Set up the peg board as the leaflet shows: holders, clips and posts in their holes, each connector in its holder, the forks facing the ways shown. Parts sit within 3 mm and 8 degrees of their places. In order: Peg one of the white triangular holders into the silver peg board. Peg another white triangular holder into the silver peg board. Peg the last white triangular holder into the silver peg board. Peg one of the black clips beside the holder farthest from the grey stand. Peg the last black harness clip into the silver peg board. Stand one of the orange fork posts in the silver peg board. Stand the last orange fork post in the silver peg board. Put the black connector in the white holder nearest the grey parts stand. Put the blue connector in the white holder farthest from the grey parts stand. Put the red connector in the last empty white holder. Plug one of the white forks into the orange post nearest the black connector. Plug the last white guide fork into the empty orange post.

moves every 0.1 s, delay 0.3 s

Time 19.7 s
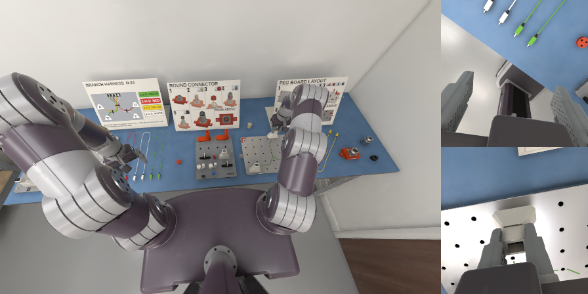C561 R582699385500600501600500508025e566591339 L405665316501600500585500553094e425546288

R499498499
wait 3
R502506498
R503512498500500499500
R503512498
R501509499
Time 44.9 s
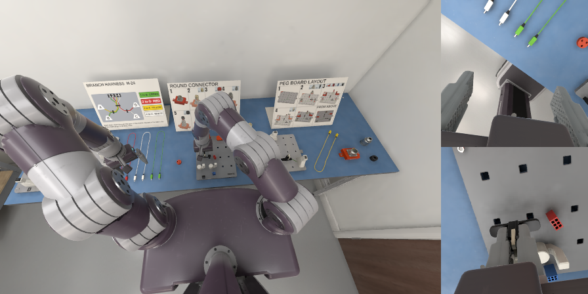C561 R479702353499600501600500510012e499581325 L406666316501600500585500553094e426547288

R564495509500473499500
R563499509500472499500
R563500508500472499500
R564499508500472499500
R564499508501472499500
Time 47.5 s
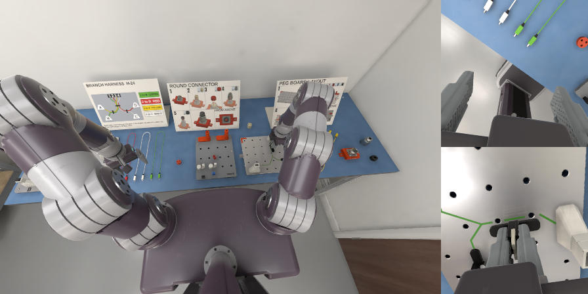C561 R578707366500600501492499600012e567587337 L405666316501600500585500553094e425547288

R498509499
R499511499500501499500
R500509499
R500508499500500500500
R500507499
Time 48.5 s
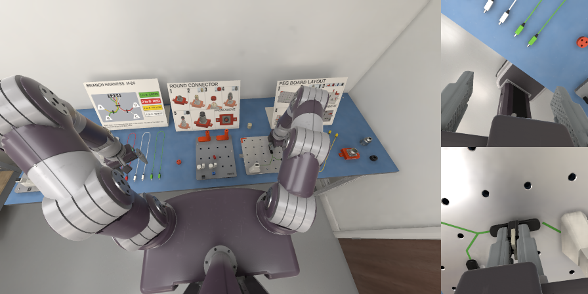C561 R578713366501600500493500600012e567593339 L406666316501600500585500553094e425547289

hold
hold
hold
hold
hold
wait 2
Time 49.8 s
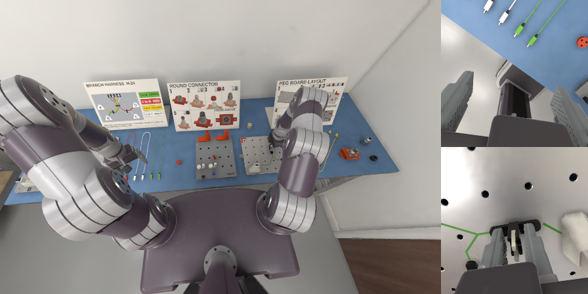C561 R577714366501600500493500600024e567593338 L405666316501600500585500553094e425547288

R500479499
R499473499
R497470499500502500500
R486465504500509500500
R472463508500518500505
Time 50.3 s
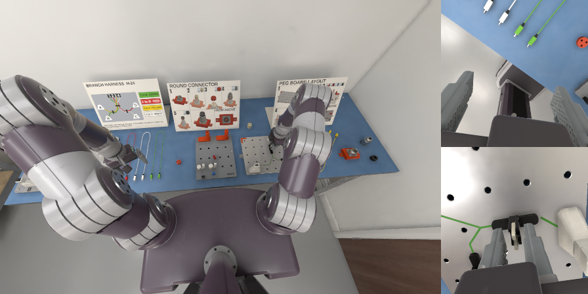C561 R577707366501600500493500600024e566587337 L405666316500600500585500553094e425547288

R457470512500528500500
R447479515500535501500
R443489516500537501500
R441494517500538501505
R441498517500539501500
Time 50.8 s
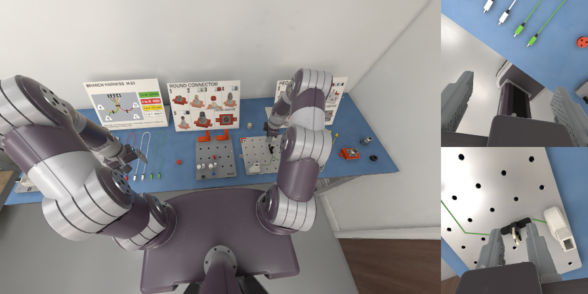C561 R561691371501600501530499595029e554574335 L405666316500600500585500553094e425547288

R443499516500538501503
R444501516500537501500
R446503515500536501500
R449505515501534501500
R452507514501531501503
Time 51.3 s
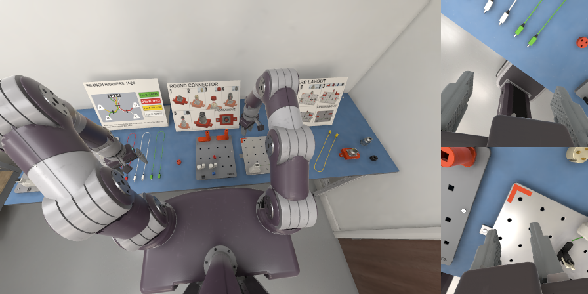C561 R531690381501600500584499554037e534578337 L406666316500600500585500553094e425547288

R464511510501523501500
R478513506501514501500
R490509502501507502500
hold
R501500499500501501500
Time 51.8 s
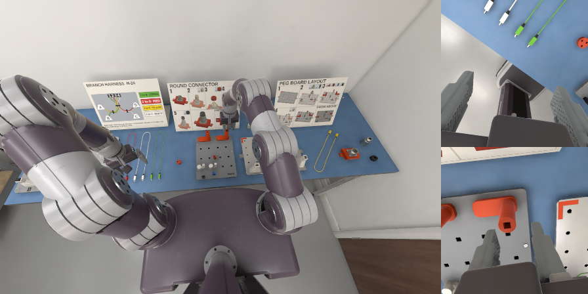C561 R510694387501600500600499510040e522588339 L406666316501600500585500553094e426547288

hold
R501499499500500500500
R501501499
R501509500
R501517500
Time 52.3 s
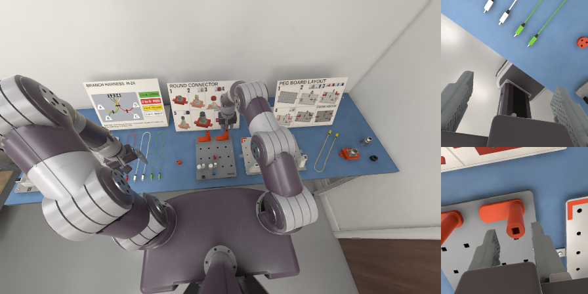C561 R509695387500600501600500507040e522589339 L406666316501600500585500553094e425547288

R501521499
R501521499
R501512499
R501503499
hold
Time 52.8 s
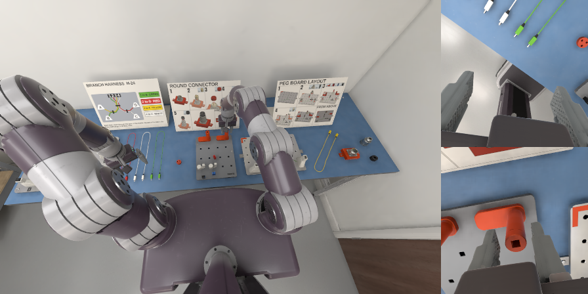C561 R509704388500600500600500507040e521596341 L406666316501600500585500553094e425547288

R501499499501500500460
hold
hold
hold
hold
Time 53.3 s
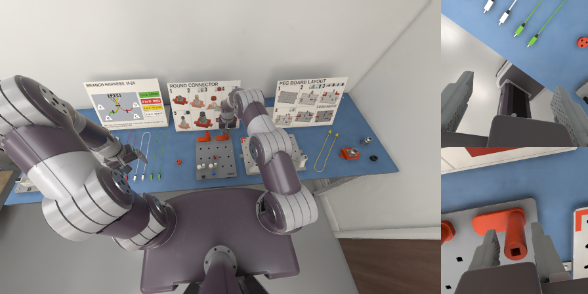C561 R510705388500600501600500507023e521596341 L406666316501600500585500553094e425547288

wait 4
R502500499
hold
hold
hold
R501489499
R504479497
R517474488
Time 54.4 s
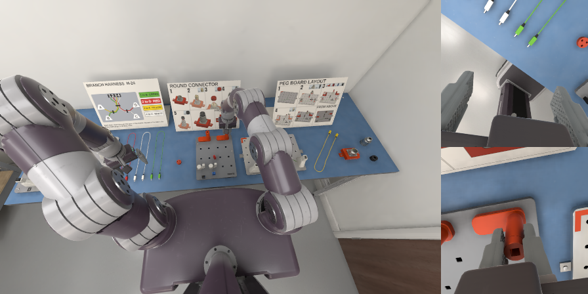C561 R510705388500600501600500507023e522596341 L406666316501600500585500553094e425547288

R533478477
R546485470
R552492465
R554497464
R553499465499500499500
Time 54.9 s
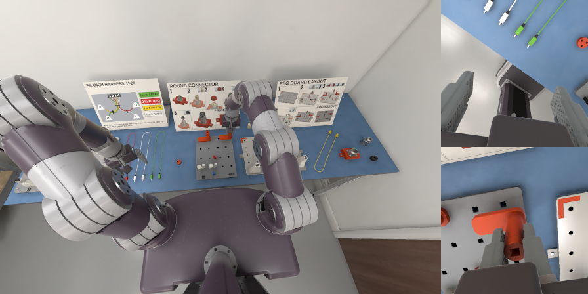C561 R519696381500600502600500508023e529581338 L406666315501600500585500553094e425547288

R550502467
R545505470
R535509476
R523511485
R511508492
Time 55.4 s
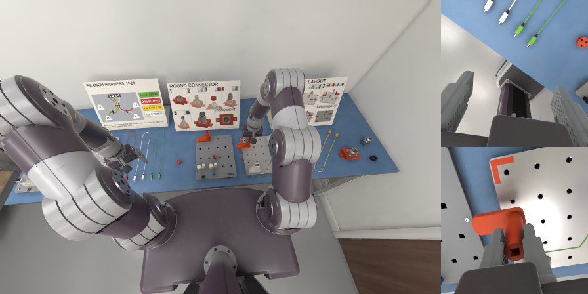C561 R545695363500600501600500508023e545574334 L406666316501600500585500553094e425547288

hold
hold
hold
R500504500
R500509501
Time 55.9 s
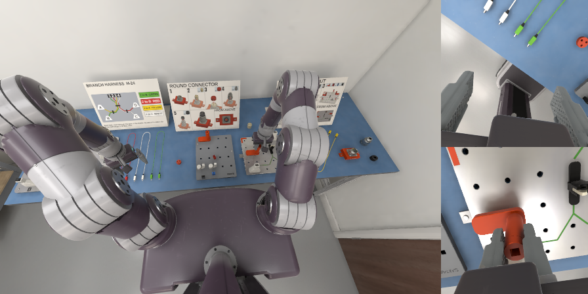C561 R553699358500600501600499508023e549576334 L405666316501600500585500553094e425547288

R500510500
R501509500
R501508499
R501507499
R500504499
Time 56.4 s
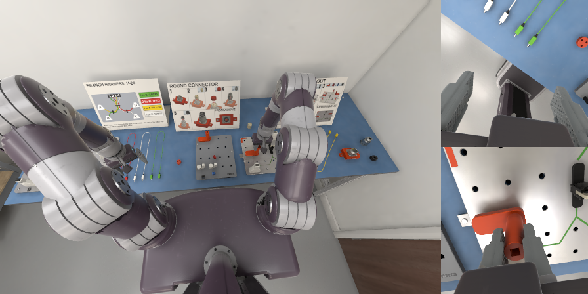C561 R553703358500600501600499508023e550579336 L405666316501600500585500553094e425547288

hold
hold
hold
R500501499500500500513
hold
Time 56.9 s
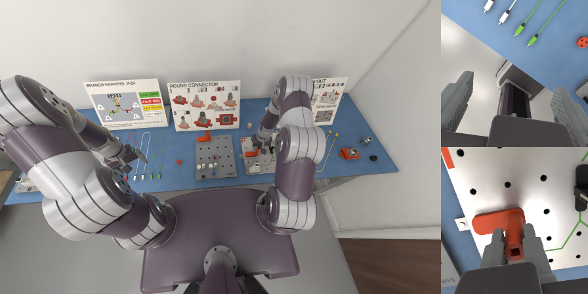C561 R553705359500600501600500508023e550581337 L405666316501600500585500553094e425547289

hold
hold
hold
hold
R501489499
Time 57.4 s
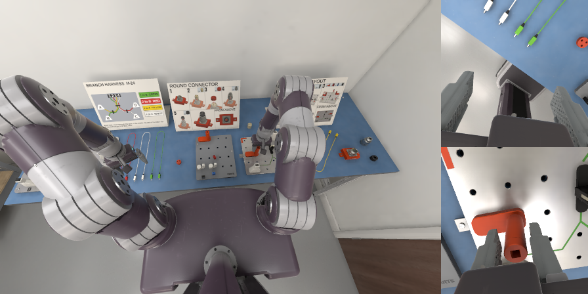C561 R553705358500600501600500508036e550581337 L405666316501600500585500553094e425547288

R500479499
R498472500500499500500
R493470502500496500500
R477473508500485500500
R460480514500474500500
R448489518500468500500
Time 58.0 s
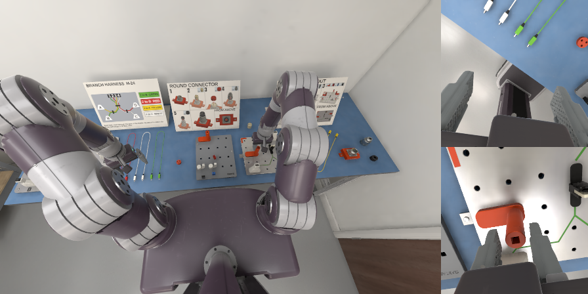C561 R552697359500600501600499509036e548572333 L405666316501600500585500553094e425547288

R444496520499465500503
R442499520499464500500
R443500520500464501500
R443500519500464501500
R444501519500464501500
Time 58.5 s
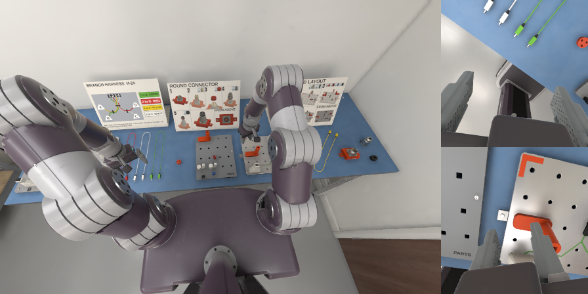C561 R529689368501600501583499556039e531572333 L406666316501600500585500553094e425547288

R445501519500465501500
R447503519501467501500
R449505518501468501500
R454507516500471501500
R466511512500479501500
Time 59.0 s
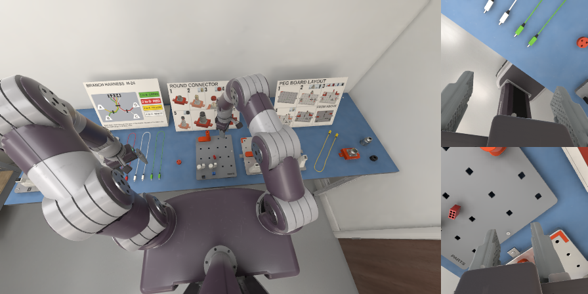C561 R500690379501600500532500595039e514583334 L406666316500600500585500553094e425547288

R480514507501487501500
R491510503501493501500
hold
hold
hold
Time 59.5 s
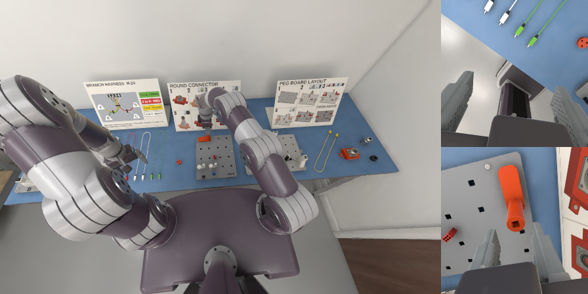C561 R482695385501600500493500600039e506597335 L406666315501600500585500553094e426547288

R501509499
R501518499501500501500
R501523499
R501520500
R501512499
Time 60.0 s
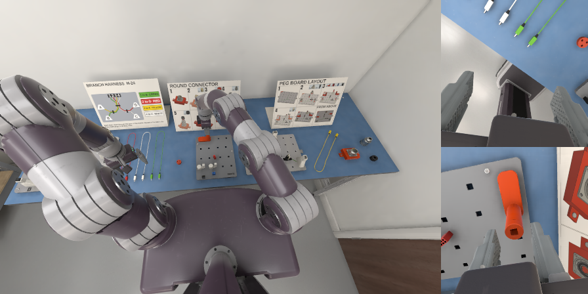C561 R481698386501600501492499600039e506600335 L406666316501600500585500553094e425547288

R501503499
hold
R501499499500501501461
hold
R501499499500500500500
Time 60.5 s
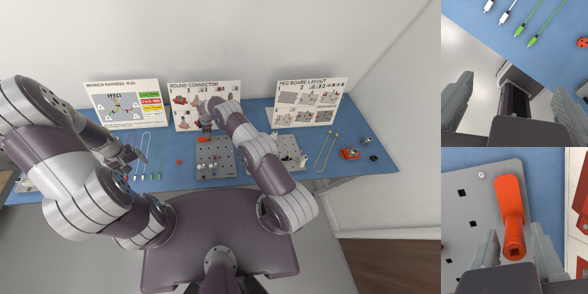C561 R481705386500600501492499600039e506605336 L406666315501600500585500553094e425547288

hold
hold
hold
R501487499
R502474499500501500500
